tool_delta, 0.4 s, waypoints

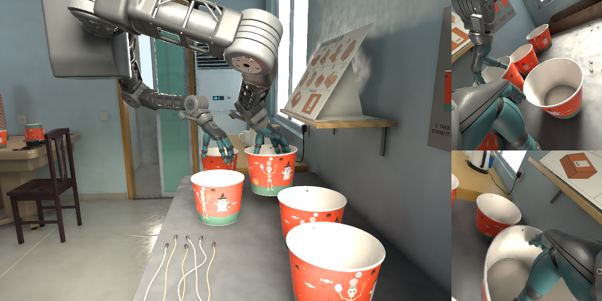R 142 259 1033, 0 100 0, 75 0 66, 96, tips 15 -21 119, 24 118 119, 5 128 120, -15 125 114. L -47 272 1118, 0 100 1, -75 -1 66, 96, tips 15 13 123, 21 -106 124, 4 -107 125, -13 -107 121. Base. Camera 453, -1 21 98, 100 2 0

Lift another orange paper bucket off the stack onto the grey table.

R476537562499500464500t502491496i499499501m500504498r499504497 L533467493500500530500t499501500i500499500m500500500r500499500 B500500500
